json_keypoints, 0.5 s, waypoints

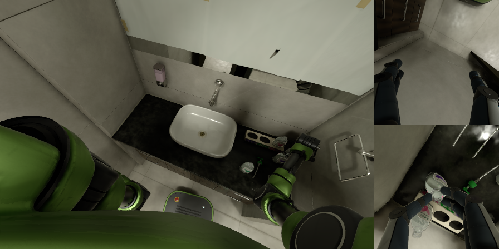R 533 -527 135, 0 0 -100, -56 83 0, 14, tips 0 -16 144, 12 16 146, -12 15 146. L 134 593 122, 7 19 -98, -98 -19 -10, 126, tips 0 75 145, 12 -74 147, -12 -74 146. Base. Camera 99 16 955, 51 13 -85, 24 -97 0
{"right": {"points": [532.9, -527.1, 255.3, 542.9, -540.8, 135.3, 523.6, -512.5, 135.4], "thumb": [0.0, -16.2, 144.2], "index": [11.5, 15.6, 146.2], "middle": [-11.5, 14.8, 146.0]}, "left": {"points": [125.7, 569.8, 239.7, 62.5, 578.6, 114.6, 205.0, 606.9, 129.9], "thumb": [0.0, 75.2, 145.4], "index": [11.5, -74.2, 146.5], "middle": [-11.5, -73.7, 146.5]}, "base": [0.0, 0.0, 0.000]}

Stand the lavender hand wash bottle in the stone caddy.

{"right": {"points": [550.0, -506.4, 301.2, 556.0, -514.2, 181.1, 544.8, -497.7, 181.2], "thumb": [0.0, -9.5, 141.7], "index": [11.5, 8.6, 144.2], "middle": [-11.5, 9.8, 144.8]}, "left": {"points": [125.9, 569.9, 239.7, 62.6, 578.6, 114.6, 205.1, 606.9, 129.7], "index": [11.5, -74.5, 146.9], "middle": [-11.5, -74.6, 146.5]}, "base": [0.0, 0.1, 0.000]}
